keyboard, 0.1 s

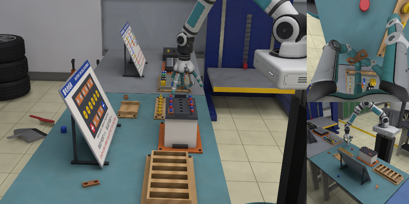R 160 607 1871, 0 100 0, -63 0 78, 20, tips 0 -19 131, 98 -32 141, 10 14 132, -9 14 132, -100 -32 140. Base. Camera 684, 0 34 94, 100 -1 0

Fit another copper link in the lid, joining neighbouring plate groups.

> r20 s17 q2 x15
